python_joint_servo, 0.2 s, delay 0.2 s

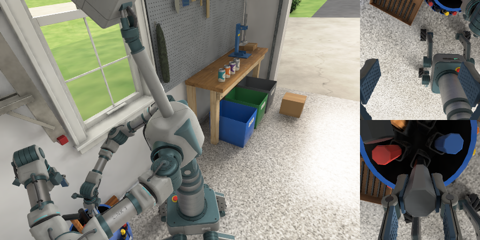R joints 80 0 -101 66 -124 69 -95, 566 55 521, 24 -5 -97, -16 -99 1, 29. L joints 103 48 -63 107 97 -115 60, 496 238 919, 0 0 -100, 0 -100 0, 96. Torso joints 171. Base. Camera -5 704 1550, 2 -82 -57, -99 4 -9
right.servo_j([1.401, 0.008, -1.769, 1.144, -2.156, 1.200, -1.651])
right.gripper.move(0.029)
left.servo_j([1.791, 0.835, -1.096, 1.860, 1.689, -2.009, 1.046])
left.gripper.move(0.096)
torso.move(0.171)
base.move(0.000, 0.000, 0.000)

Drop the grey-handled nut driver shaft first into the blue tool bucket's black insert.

right.servo_j([1.289, -0.083, -1.809, 0.897, -2.181, 1.062, -1.727])
right.gripper.move(0.000)
left.servo_j([1.791, 0.835, -1.096, 1.860, 1.689, -2.008, 1.046])
